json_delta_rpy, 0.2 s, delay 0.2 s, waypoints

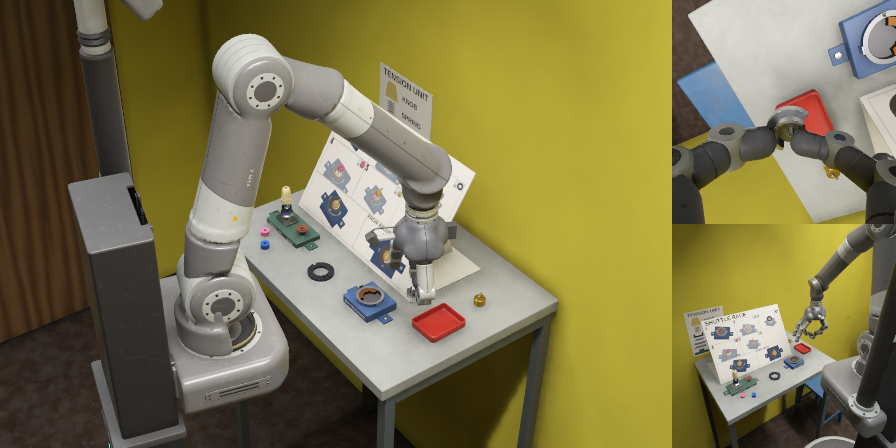R 452 21 979, 1 -1 -100, 23 97 -1, 10, tips 0 -18 158, 30 95 176, 0 15 160, -30 95 176. Camera -224 -1346 2263, 28 75 -60, 94 -35 0

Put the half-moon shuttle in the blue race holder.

{"arm": {"position": {"x": -32.6, "y": 88.2, "z": -36.6}, "rotation": {"roll": -0.3, "pitch": 1.2, "yaw": 52.2}, "grip": 0.00, "thumb": {"thumb_x": 0.0, "thumb_y": 6.6, "thumb_z": -3.4}, "index": {"index_x": 0.0, "index_y": 0.3, "index_z": -0.1}, "middle": {"middle_x": 0.0, "middle_y": -10.2, "middle_z": -5.3}, "ring": {"ring_x": 0.0, "ring_y": 0.3, "ring_z": -0.1}}}
